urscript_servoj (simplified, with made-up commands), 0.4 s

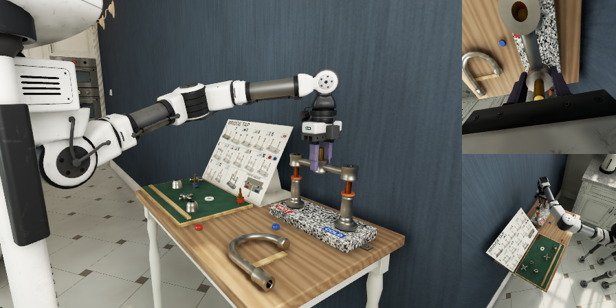R joints 1 107 91 66 74 95 45, 749 -364 181, -1 -1 -100, 92 -38 0, 41. Torso joints 536. Base. Camera -14 -577 372, 81 55 -20, 56 -83 -1
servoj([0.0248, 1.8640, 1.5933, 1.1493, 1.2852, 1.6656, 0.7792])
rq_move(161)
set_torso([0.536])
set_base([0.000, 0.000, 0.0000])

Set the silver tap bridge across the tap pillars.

servoj([0.0119, 1.8211, 1.6191, 1.1907, 1.3130, 1.6155, 0.7532])
rq_move(130)
